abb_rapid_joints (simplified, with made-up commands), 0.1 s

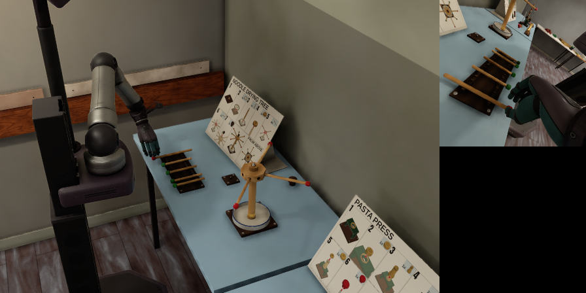R joints -79 66 -15 79 -10 71 162, 297 372 824, 14 -5 -99, 10 -99 7, 18, tips 15 30 124, 21 63 126, 4 63 125, -12 64 122, -28 66 109. Torso joints 741. Base. Camera 14 -1545 2115, 24 80 -55, 96 -30 0
MoveAbsJ [-79.2,66.4,-14.6,78.6,-10.1,70.8,162.3], v10, fine, tool0;
g_MoveTo 18.2;
Set_thumb [14.7,30.1,124.3];
Set_index [21.1,63.4,125.8];
Set_middle [3.9,63.3,125.0];
Set_ring [-12.1,64.3,121.8];
Set_little [-27.8,66.0,109.2];
Set_torso [740.8];
Set_base [0.0,0.0,0.0];

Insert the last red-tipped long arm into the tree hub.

MoveAbsJ [-79.2,67.0,-14.6,78.5,-10.0,70.3,162.4], v30, fine, tool0;
g_MoveTo 18.5;
Set_thumb [14.6,29.7,124.8];
Set_middle [3.8,63.3,124.9];
Set_little [-27.6,66.5,109.1];
